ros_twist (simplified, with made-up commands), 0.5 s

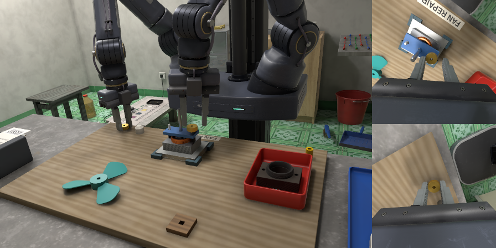R 385 -241 34, 0 0 -100, -94 33 0, 25. L 457 39 110, 0 -8 -100, -43 90 -7, 36. Base. Camera 1042 336 386, -80 -44 -40, -44 89 -9

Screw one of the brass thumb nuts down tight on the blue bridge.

right_twist: {linear: {x: 0.000, y: 0.000, z: 0.000}, angular: {x: 0.00, y: 0.00, z: 0.00}}
right_gripper: {position: 0.013}
left_twist: {linear: {x: 0.000, y: -0.014, z: -0.018}, angular: {x: -0.01, y: 0.18, z: 2.22}}
left_gripper: {position: 0.036}
cmd_vel: {linear: {x: 0.000, y: 0.000}, angular: {z: 0.000}}
